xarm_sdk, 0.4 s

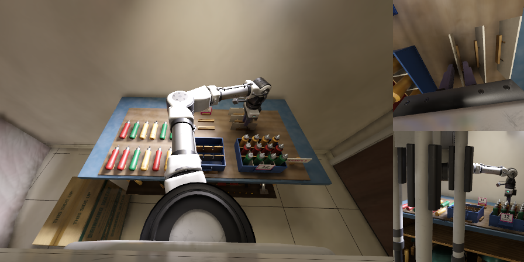R 754 -262 877, 0 0 -100, 100 0 0, 22. Base. Camera 245 1 1450, 61 1 -79, 2 -100 0
arm.set_servo_cartesian([754.4, -262.4, 876.8, 179.8, -0.1, 89.8])
arm.set_gripper_position(168)
base.move(0.0, 0.0, 0.0)

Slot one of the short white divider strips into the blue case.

arm.set_servo_cartesian([754.3, -263.0, 861.2, 179.8, 0.1, 89.8])
arm.set_gripper_position(0)
